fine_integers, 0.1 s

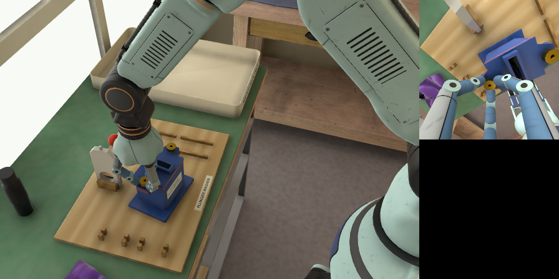R 443 178 125, 0 0 -100, -74 -68 0, 19, tips 0 -16 145, 15 9 146, -13 12 145. Base. Camera 4 525 814, 42 -55 -72, -79 -62 1
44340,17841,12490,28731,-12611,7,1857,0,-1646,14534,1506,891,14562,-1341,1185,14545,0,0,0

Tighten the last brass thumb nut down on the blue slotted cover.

44336,18048,12482,30793,-6039,21,2378,0,-1952,14538,1780,972,14544,-1641,1283,14544,-3,1,0
